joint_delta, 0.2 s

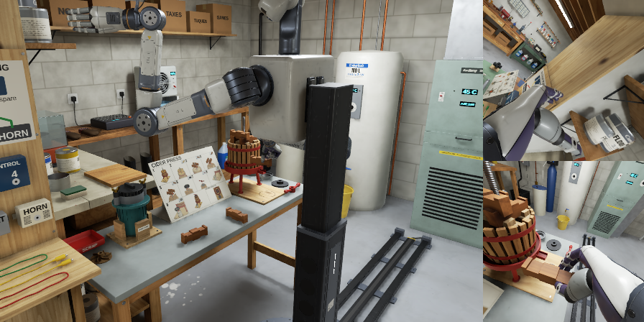R joints -14 28 -14 125 -21 -99 119, 392 -350 247, 41 -1 -91, -3 -100 0, 23, tips 15 30 123, 23 67 125, 6 68 125, -10 42 56, -22 41 51. L joints 64 18 5 122 -20 -98 90, 547 418 882, 100 2 0, 2 -100 1, 96, tips 15 12 123, 21 -106 124, 4 -106 125, -13 -107 122, -28 -104 102. Torso joints 890. Base. Camera -623 1047 781, 61 -73 -30, -77 -64 0

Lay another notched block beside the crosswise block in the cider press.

R514545578533577476450485t502519494i499490497m499490497r500500500l501500500 B500500500
